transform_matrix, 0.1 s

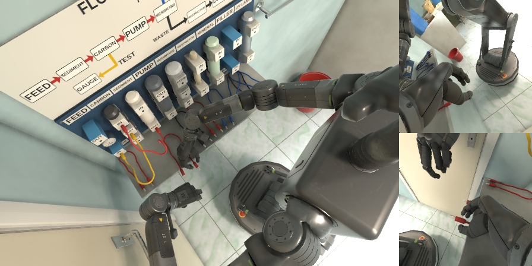R 402 176 6, -43 10 -90, 22 97 0, 25, tips 15 27 124, 24 66 125, 7 67 126, -10 40 66, -21 39 60. L 299 305 61, 1 0 -100, 42 91 0, 20, tips 15 -29 124, 23 -65 125, 6 -64 125, -10 -40 66, -22 -39 60. Base. Camera 151 279 972, 31 -23 -92, -79 -61 -11
right matrix: -0.873 0.222 -0.434 0.402 0.199 0.975 0.100 0.176 0.446 0.001 -0.895 0.006; gripper: 0.025; thumb: 0.015 0.027 0.124; index: 0.024 0.066 0.125; middle: 0.007 0.067 0.126; ring: -0.010 0.040 0.066; little: -0.021 0.039 0.060
left matrix: -0.909 0.416 0.006 0.299 0.416 0.909 -0.005 0.305 -0.008 -0.002 -1.000 0.061; gripper: 0.020; thumb: 0.015 -0.029 0.124; index: 0.023 -0.065 0.125; middle: 0.006 -0.064 0.125; ring: -0.010 -0.040 0.066; little: -0.022 -0.039 0.060
base: 0.000 0.000 0.000

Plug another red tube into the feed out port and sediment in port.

right matrix: -0.872 0.236 -0.430 0.401 0.213 0.972 0.103 0.174 0.442 -0.001 -0.897 0.006; gripper: 0.024; thumb: 0.015 0.026 0.124; little: -0.022 0.039 0.060
left matrix: -0.909 0.416 0.006 0.299 0.416 0.909 -0.005 0.305 -0.008 -0.002 -1.000 0.062; gripper: 0.021; thumb: 0.015 -0.029 0.125; index: 0.023 -0.065 0.126; little: -0.021 -0.039 0.060
base: 0.000 0.000 -0.001
